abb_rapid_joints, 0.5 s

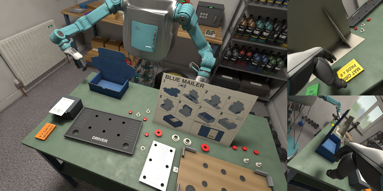R joints 48 46 -35 77 97 -83 -72, 495 -277 936, 1 11 -99, 8 99 11, 41, tips 15 19 124, 22 75 125, 4 75 125. L joints -19 36 30 120 45 -68 5, 361 453 894, 3 -7 -100, -99 -13 -3, 76, tips 15 -1 124, 21 -92 126, 4 -92 125. Torso joints 350. Base. Camera 1097 427 1540, -66 -26 -70, -43 90 6
T_ROB_R: MoveAbsJ [47.9,45.5,-35.4,76.5,96.6,-82.5,-72.1], vmax, fine, tool0;
T_ROB_R: g_MoveTo 41.1;
T_ROB_R: Set_thumb [15.1,18.8,124.4];
T_ROB_R: Set_index [21.6,75.0,125.4];
T_ROB_R: Set_middle [4.5,74.9,124.9];
T_ROB_L: MoveAbsJ [-19.2,35.8,30.2,119.8,45.3,-68.1,4.8], vmax, fine, tool0;
T_ROB_L: g_MoveTo 76.0;
T_ROB_L: Set_thumb [14.9,-1.0,124.5];
T_ROB_L: Set_index [21.3,-91.8,125.8];
T_ROB_L: Set_middle [4.0,-92.2,125.3];
Set_torso [350.4];
Set_base [0.0,0.0,0.0];

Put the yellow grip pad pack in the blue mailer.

T_ROB_R: g_MoveTo 41.4;
T_ROB_R: Set_thumb [15.3,18.5,124.4];
T_ROB_R: Set_index [21.5,75.1,125.4];
T_ROB_R: Set_middle [4.5,75.0,124.9];
T_ROB_L: MoveAbsJ [-19.2,32.8,26.3,113.2,43.1,-60.6,0.4], vmax, fine, tool0;
T_ROB_L: g_MoveTo 75.9;
T_ROB_L: Set_thumb [15.0,-1.7,124.5];
T_ROB_L: Set_index [21.2,-91.5,125.7];
Set_base [0.1,0.3,0.0];
